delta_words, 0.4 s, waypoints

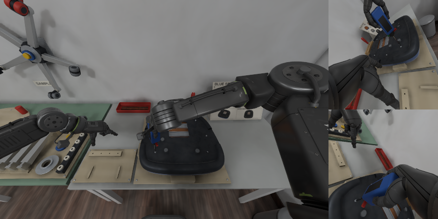R -48 387 286, 1 100 1, -46 0 89, 37, tips 14 13 104, 18 62 106, 3 63 106, -11 63 102, -23 57 92. L -266 433 279, 0 100 0, -85 0 -53, 60, tips 13 10 103, 13 -88 104, 5 -37 63, -9 -34 56, -18 -33 50. Base. Head 0 42. Camera 1443, 0 67 74, 100 0 0

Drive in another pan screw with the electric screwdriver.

R down 15 near 1 tipaway 0 close 15t501523495i500487497m500492498r500497500l500500500 L near 1 open 1t500499500i500499500m500500500l500500500 B500500500
